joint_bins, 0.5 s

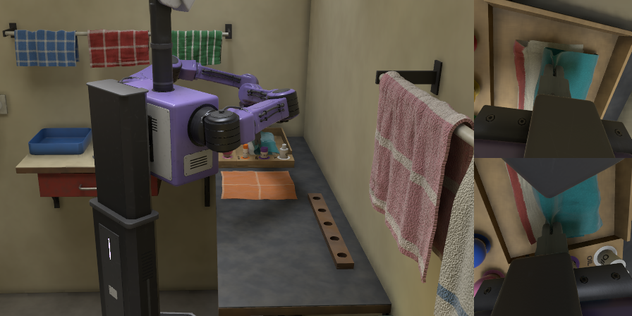R joints 95 -1 79 68 -70 -85 46, 568 101 70, 28 8 -96, 75 -65 16, 2. L joints 105 27 58 64 -59 -74 105, 689 239 70, 28 8 -96, 75 -65 16, 2. Torso joints 676. Base. Camera -893 -1309 735, 65 68 -34, 72 -69 1

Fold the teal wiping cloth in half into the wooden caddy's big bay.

123 124 127 127 129 133 130 1 126 134 126 135 126 126 129 0 127 128 128 128
